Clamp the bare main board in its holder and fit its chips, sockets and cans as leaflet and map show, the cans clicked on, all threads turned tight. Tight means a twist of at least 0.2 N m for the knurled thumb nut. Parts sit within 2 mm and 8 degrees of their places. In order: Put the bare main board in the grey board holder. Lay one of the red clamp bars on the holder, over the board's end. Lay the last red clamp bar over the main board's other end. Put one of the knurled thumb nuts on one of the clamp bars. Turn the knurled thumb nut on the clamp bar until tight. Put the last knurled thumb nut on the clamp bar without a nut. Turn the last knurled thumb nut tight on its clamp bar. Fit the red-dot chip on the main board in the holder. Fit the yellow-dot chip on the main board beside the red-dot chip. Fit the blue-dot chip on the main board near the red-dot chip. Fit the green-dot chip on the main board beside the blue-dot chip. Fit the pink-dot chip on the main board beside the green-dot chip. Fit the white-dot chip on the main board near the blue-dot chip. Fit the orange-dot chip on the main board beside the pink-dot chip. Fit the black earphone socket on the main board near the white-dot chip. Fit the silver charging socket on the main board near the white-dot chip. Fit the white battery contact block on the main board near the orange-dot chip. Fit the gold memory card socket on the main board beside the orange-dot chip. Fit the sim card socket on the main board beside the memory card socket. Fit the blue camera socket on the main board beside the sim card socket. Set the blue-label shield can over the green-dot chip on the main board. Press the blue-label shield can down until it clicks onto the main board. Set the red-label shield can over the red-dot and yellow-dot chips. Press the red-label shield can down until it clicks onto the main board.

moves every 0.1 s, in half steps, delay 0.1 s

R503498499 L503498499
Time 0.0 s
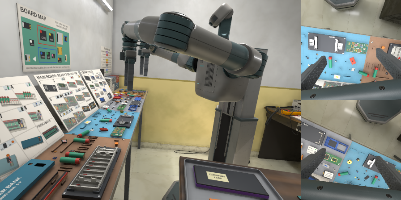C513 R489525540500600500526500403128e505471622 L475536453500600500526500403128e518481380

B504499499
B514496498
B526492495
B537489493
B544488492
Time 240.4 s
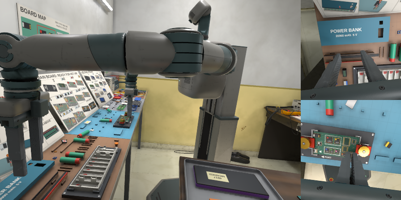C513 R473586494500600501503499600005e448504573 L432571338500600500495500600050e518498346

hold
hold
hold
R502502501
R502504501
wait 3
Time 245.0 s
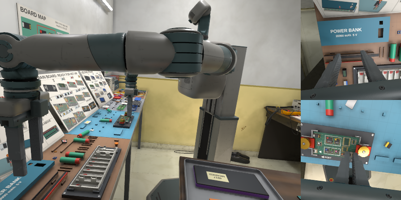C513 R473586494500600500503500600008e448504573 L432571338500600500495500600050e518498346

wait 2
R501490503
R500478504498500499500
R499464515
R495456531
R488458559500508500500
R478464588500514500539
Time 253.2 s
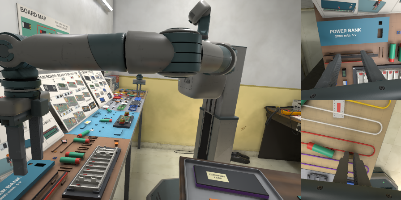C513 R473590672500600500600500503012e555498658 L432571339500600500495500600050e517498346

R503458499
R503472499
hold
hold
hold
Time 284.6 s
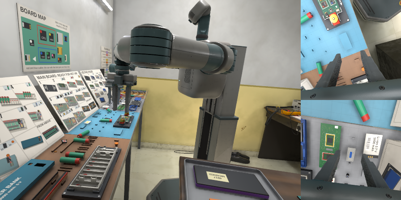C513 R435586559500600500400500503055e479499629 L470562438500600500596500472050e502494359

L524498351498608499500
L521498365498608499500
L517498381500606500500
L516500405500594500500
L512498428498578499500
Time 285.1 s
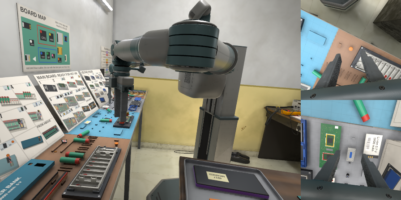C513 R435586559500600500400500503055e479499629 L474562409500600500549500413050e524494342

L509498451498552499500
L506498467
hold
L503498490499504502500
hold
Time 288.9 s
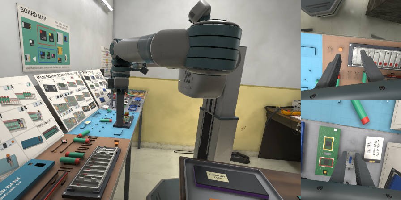C513 R435590558500598482400500502020e486502635 L475562400500600500521500402050e533495337

R504456496522500500500e464474473 Le495496502
R509442482531500500500
R520434461531500500500
R532438431522500500500
R547452398513500500500
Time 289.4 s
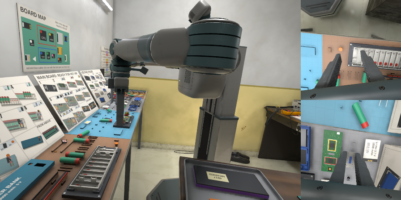C513 R437582554500600496400500503020e480498630 L475562400500600500522500402050e533494337

R559470375e422488416
R565484363e416494404
R568492357e419496394
R569496355e419502385
R571498355e422504375
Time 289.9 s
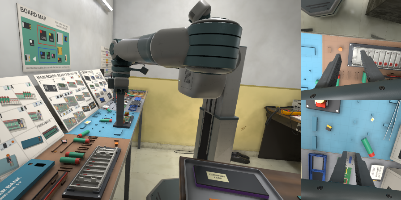C513 R447577530499600501400499503020e466495614 L475562400500600500521500402050e533494337

R571498355e425504364
R571498355498502499500
R569498355
R569502355
R569506355
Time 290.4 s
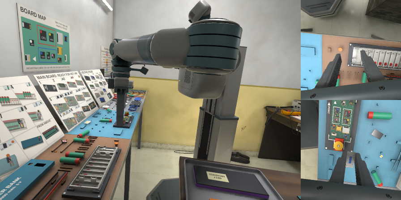C513 R459577505500600501400500503020e452495588 L475562400500600500521500402050e533494337

R563514371e468516351
R551524394e479520377
R537532427e490528414
R523536455e496530446
R513534479
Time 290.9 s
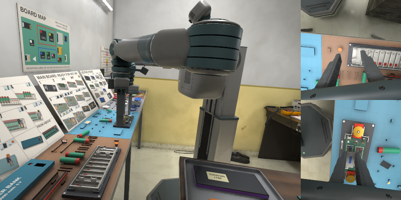C513 R471581480500600501400500504020e445499561 L475562399500600500521500402050e533494337

R508528493
R504520497
R502512501
R502508501
hold
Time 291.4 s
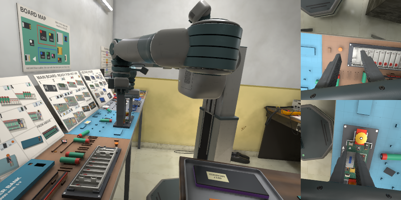C513 R472585478500600500400500504020e445503557 L475562400500600500521500402050e533494337

hold
hold
R501498503
hold
hold
R499498506
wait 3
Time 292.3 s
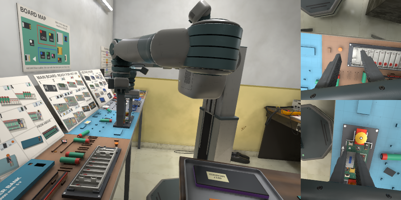C513 R472586479500600500400500504020e445503558 L475562400500600500521500402050e533494337

hold
hold
R503500504
R503502504
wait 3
R502498501500498500500
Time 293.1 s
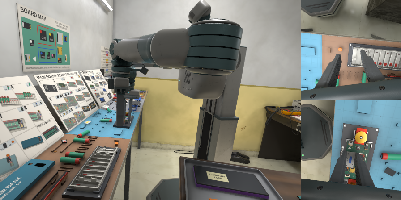C513 R472586479500600500400500504020e445504558 L475562400500600500522500402050e533494337

hold
hold
hold
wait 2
R501498503498500499510
R501498503498500499504
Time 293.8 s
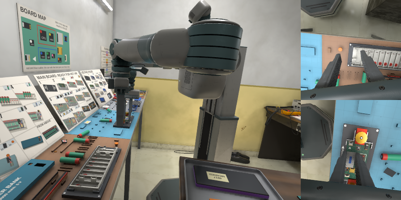C513 R472586479500600500400500503023e445504558 L475562400500600500521500402050e533494337

hold
hold
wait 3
R502496501
R502492501
hold
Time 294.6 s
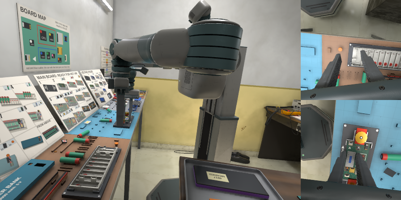C513 R472586479500600500400500503024e446504559 L475562400500600500521500402050e533494337

R503494504500500500484
R503498513
R503498520
R502500519
hold
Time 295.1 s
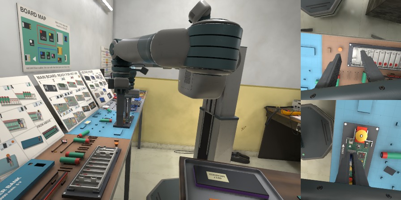C513 R472585480500600500400500503007e446503560 L475562400500600500522500402050e533494337

hold
R503502504
R503506504
R503508504
R501508503
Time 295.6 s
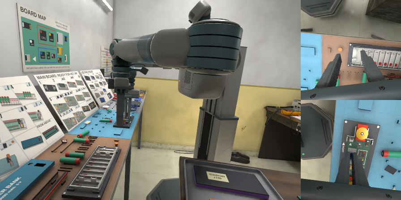C513 R472586481500600500400500503007e446504561 L475562400500600500521500402050e533494337

R501510503
R501512503
R501514503
R501516503
R501518503
R501520503
hold
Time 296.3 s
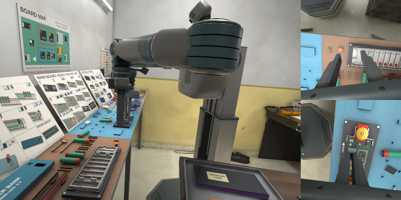C513 R472586481500600500400500503007e446504561 L475562400500600500521500402050e533494337

hold
R501522503
hold
R501524503
R501524503
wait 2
R501516503
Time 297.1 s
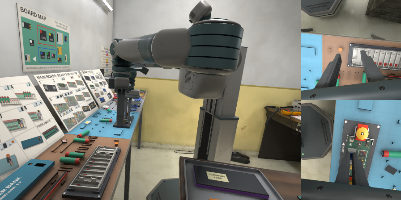C513 R472586481500600500400500503007e446504561 L476562400500600500521500402050e532495337

R501508503
R501502503
R501494503
R501488503
R501478503
R504470502
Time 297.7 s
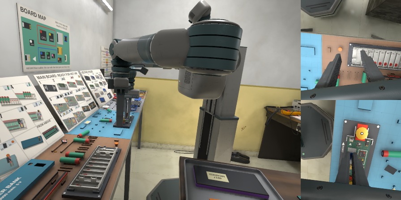C513 R472586481501600500400501503007e446504561 L475562399500600500522500402050e533495337

R504466502500498500540
R502466501500500500540
R500466500500500500540
R501468503500500500540
R501472503500500500539
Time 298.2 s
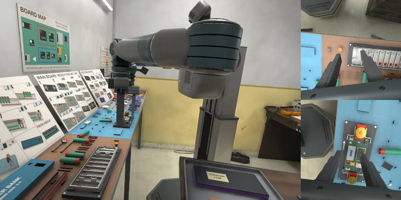C513 R472580481500600500400500502066e446500561 L475562400500600500522500402050e533494337

R503480504
R502486501
hold
hold
hold
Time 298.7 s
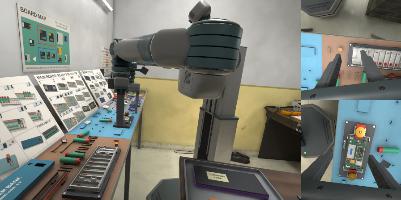C513 R472576481500600500400500502090e445498561 L475562400500600500521500402050e533494337

R501498503
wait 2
R505500498500500500460
R509502491500500500460
R516506481502500501460
R522512473502500501480e497504458
R530520463
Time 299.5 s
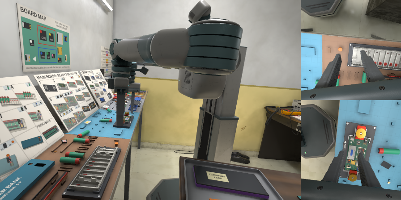C513 R473577480500600500400500502033e445498560 L475562400500600500521500402050e533494337

R533526456499500502500
R527532464
R517534479
R510530494
R504522500
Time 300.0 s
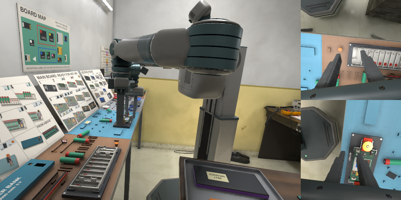C513 R477582473500600501400500502030e445501550 L475562399500600500522500402050e533494337

R502514501
R502508501
R502504501
hold
hold
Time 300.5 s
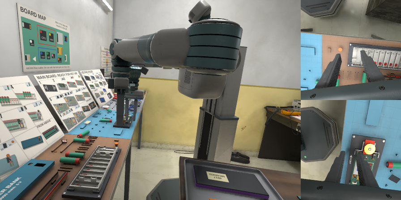C513 R478585473500600500400500502030e445504549 L475562400500600500521500402050e533494337

hold
R501502503
R502504501
R502506501
R502506501
hold
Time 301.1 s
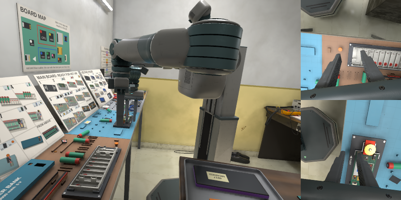C513 R478586473500600500400500502030e445504549 L475562400500600500521500402050e533494337

hold
hold
hold
R502502501
R503502499
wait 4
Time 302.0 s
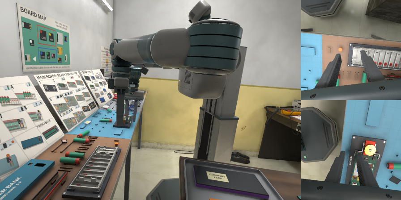C513 R478586472499600500400499503030e445504549 L475562400500600500521500402050e533494337

R503502499
hold
hold
R502500501
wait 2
R501498503
R501496503
R501492503
R501486503
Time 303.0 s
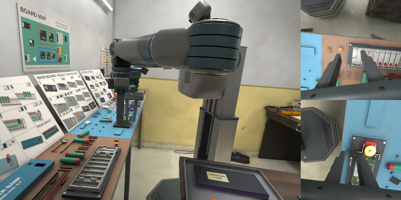C513 R478586472500600500400499502030e445505549 L475562400500600500522500402050e533494337

R502480501
R502474501
R502474501
R501476503500500500535
R501482503
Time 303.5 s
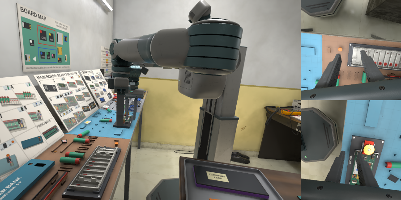C513 R478583472500600500400500502030e445502549 L475562400500600500521500402050e533494337

R501488503
hold
hold
hold
hold
hold
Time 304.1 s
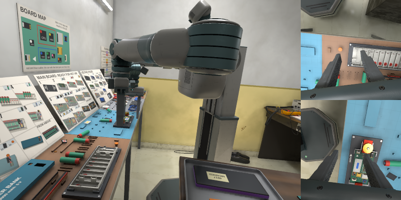C513 R478581472500600500400500502065e445501549 L475562400500600500521500402050e533494337

R499488511498500499494
R498478521
R490474546499498497500
R484478572
R474486605500498500500e509484619
R467492631500498500500e519482644
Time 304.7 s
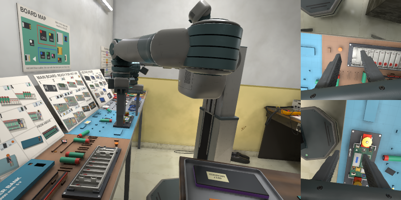C513 R476578477501600500400501502059e445499555 L475562399500600500521500402050e533494337

R463496649
R461496657500498500500
R460498659
R459498661502496501500e570492672
R459500661e580490666
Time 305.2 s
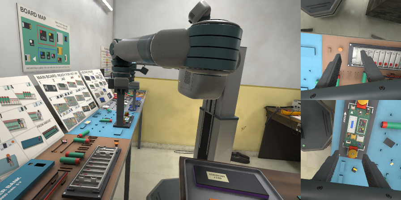C513 R470577501500600499400500501059e451497586 L475562400500600500521500402050e533495337

R462498660e591492660
R465500662503498499500e601496654
R470498662e610498645
R476498663500498500500e619498636
R483498662500496500500e626498627
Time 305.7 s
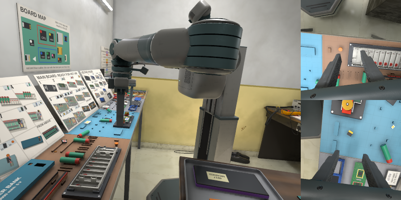C513 R461577534501600500400501499059e469495618 L475562400500600500521500402050e533494337

R491498664e632500616
R498498665e636502603
R504500665502498501500e639504593
R506500665
R509498664502498501500
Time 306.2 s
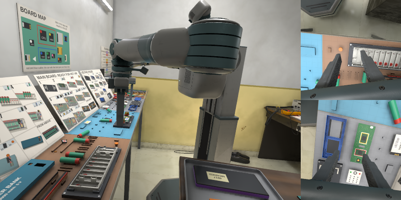C513 R458577563501600499400501497059e495495642 L475562400500600500521500402050e533494337

R507498663502498501500
R507498663
R507498663503498499500
R509498664502498501500
R509498664502496501500e597506520
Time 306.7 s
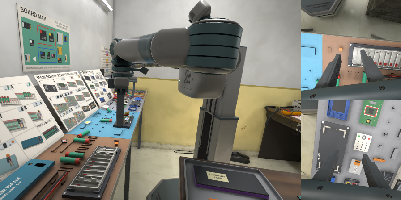C513 R459577597501600499400501495059e522497654 L475562400500600500521500402050e533494337

R509498664e587510515
R509498664e571508511
R509498664503498499500e559508507
R509498664503498499500e551506506
R507498663e538504504
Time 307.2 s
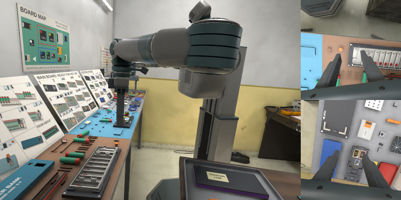C513 R460577629501600499400501493059e539498657 L475562400500600500521500402050e532494337

R507496663502496501500e526504502
R507496663e515502501
R507496663e500500500
R506496662e492500498
R506498662504498502500
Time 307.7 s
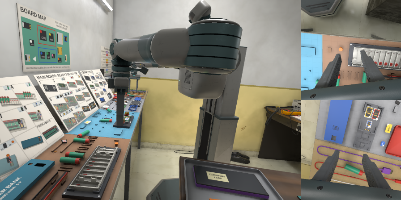C513 R461577660501600499400501491059e545499658 L475562400500600500521500402050e532494337

R506502660
R507508656504496502500
R506518635
R504526607
R502532571
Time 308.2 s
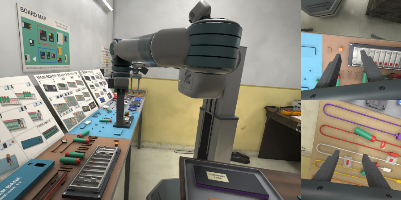C513 R462578691500600498401500490059e538498657 L475562400500600500521500402050e532494337

R500534540
R500532518
R499524506
R502516501
R501508498
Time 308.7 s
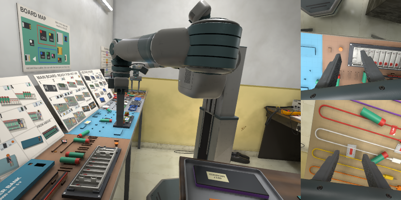C513 R462585700500600500401500489059e532498656 L475562400500600500521500402050e533494337

R501504498500500500500
hold
hold
hold
hold
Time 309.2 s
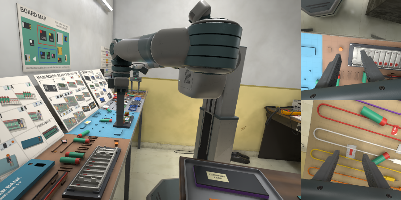C513 R461587700500600500401500489059e531498656 L475562400500600500521500402050e533494337

hold
R504496497
R504496496
R504496493
R503496495
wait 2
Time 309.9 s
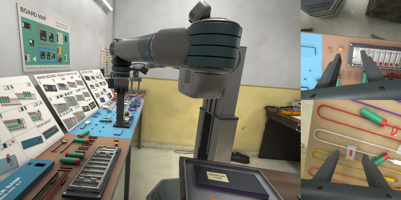C513 R462586700500600500401500489059e532498656 L475562400500600500521500402050e533494337

R503498499500500500474
R503500499
R504506497
R504510497
R504512497
R502512496
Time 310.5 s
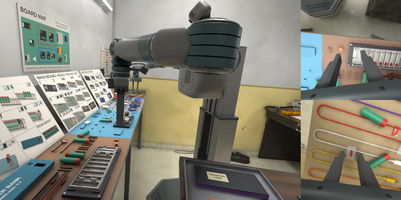C513 R462587700500600500401500489033e531498656 L475562400500600500521500402050e533494337

R502512496
R502512496
R504512497
R501512498
R501510498502498501500
